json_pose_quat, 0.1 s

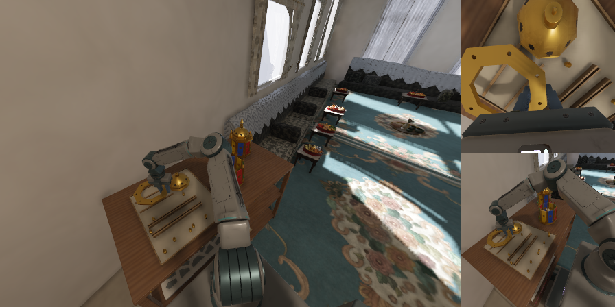R 643 12 93, 0 -1 -100, -70 -71 1, 31. Base. Camera -12 122 795, 58 -54 -61, -68 -74 1
{"arm": {"position": [0.643, 0.012, 0.093], "rotation": [0.005, 0.925, -0.380, 0.001], "gripper": 0.031}, "base": [0.000, 0.000, 0.000]}

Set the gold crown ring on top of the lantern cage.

{"arm": {"position": [0.637, -0.005, 0.147], "rotation": [0.003, 0.925, -0.381, 0.000], "gripper": 0.000}}
